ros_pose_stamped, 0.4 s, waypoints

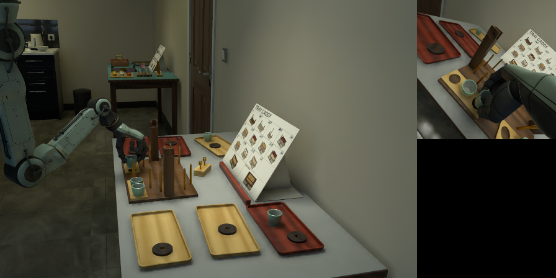R 490 203 75, 0 1 -100, 99 12 0, 36, tips 19 28 148, 31 83 150, 8 83 149, -14 52 68. Base. Camera 172 -1297 648, 38 87 -31, 92 -40 2
pose: {position: {x: 0.4902, y: 0.2033, z: 0.0748}, orientation: {x: -0.663, y: -0.749, z: -0.002, w: 0.004}}
gripper: {position: 0.0361}
thumb: {thumb_x: 0.0188, thumb_y: 0.0277, thumb_z: 0.1482}
index: {index_x: 0.0314, index_y: 0.0830, index_z: 0.1503}
middle: {middle_x: 0.0080, middle_y: 0.0828, middle_z: 0.1494}
ring: {ring_x: -0.0135, ring_y: 0.0519, ring_z: 0.0677}
base: {forward: 0.0000, left: 0.0000, turn_left: 0.000}

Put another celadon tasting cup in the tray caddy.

pose: {position: {x: 0.4901, y: 0.2035, z: 0.0684}, orientation: {x: -0.663, y: -0.749, z: -0.003, w: 0.003}}
gripper: {position: 0.0214}
thumb: {thumb_x: 0.0201, thumb_y: 0.0420, thumb_z: 0.1454}
index: {index_x: 0.0301, index_y: 0.0741, index_z: 0.1484}
middle: {middle_x: 0.0079, middle_y: 0.0775, middle_z: 0.1481}
ring: {ring_x: -0.0135, ring_y: 0.0513, ring_z: 0.0677}
base: {forward: 0.0002, left: 0.0000, turn_left: 0.000}
